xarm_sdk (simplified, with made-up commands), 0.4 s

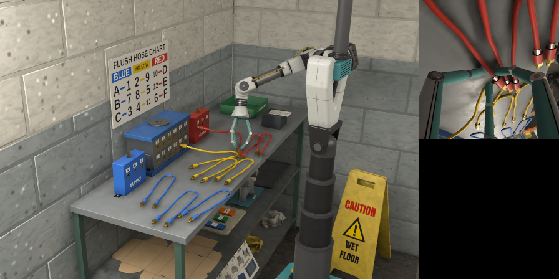R 513 -212 19, -17 41 -89, -77 51 38, 24, tips 0 -19 199, 16 9 200, -16 9 200. Base. Camera -649 1847 1027, 50 -78 -38, -84 -54 1
arm.set_servo_cartesian([513.0, -211.9, 18.6, 157.0, 13.5, -129.0])
arm.set_gripper_position(116)
arm.move_thumb(0.0, -18.6, 199.2)
arm.move_index(15.9, 8.8, 199.9)
arm.move_middle(-15.5, 9.4, 199.9)
base.move(0.0, 0.0, 0.0)

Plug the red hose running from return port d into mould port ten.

arm.set_servo_cartesian([511.5, -207.7, 16.7, 155.1, 14.6, -126.0])
arm.set_gripper_position(125)
arm.move_thumb(0.0, -22.6, 200.5)
arm.move_index(15.7, 9.5, 200.4)
arm.move_middle(-15.4, 9.4, 199.9)
base.move(0.1, 0.0, 0.0)
